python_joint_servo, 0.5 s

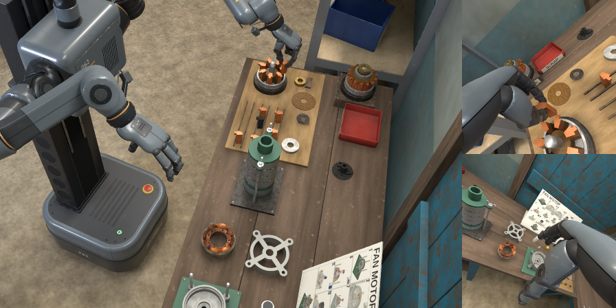R joints 38 101 1 128 96 -86 48, 478 -288 1184, 0 0 -100, 100 0 0, 96, tips 17 -13 122, 29 106 123, 6 107 125, -18 107 121. L joints 99 103 -113 117 68 -39 53, 582 405 955, 2 -1 -100, -99 -10 -2, 2, tips 16 -32 123, 24 -57 125, 6 -45 64, -14 -43 56. Torso joints 591. Base. Camera 879 -875 2143, -20 56 -80, 91 41 5
right.servo_j([0.668, 1.760, 0.011, 2.231, 1.679, -1.502, 0.842])
right.gripper.move(0.096)
right.move_thumb(0.017, -0.013, 0.122)
right.move_index(0.029, 0.106, 0.123)
right.move_middle(0.006, 0.107, 0.125)
right.move_ring(-0.018, 0.107, 0.121)
left.servo_j([1.723, 1.793, -1.972, 2.039, 1.194, -0.683, 0.922])
left.gripper.move(0.002)
left.move_thumb(0.016, -0.032, 0.123)
left.move_index(0.024, -0.057, 0.125)
left.move_middle(0.006, -0.045, 0.064)
left.move_ring(-0.014, -0.043, 0.056)
torso.move(0.591)
base.move(0.000, 0.000, 0.000)

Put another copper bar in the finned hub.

right.servo_j([0.664, 1.761, 0.014, 2.231, 1.679, -1.501, 0.841])
left.servo_j([1.699, 1.813, -1.904, 1.791, 2.026, -0.636, -0.266])
left.gripper.move(0.000)
left.move_thumb(0.018, -0.041, 0.121)
left.move_index(0.023, -0.048, 0.122)
left.move_ring(-0.013, -0.043, 0.056)
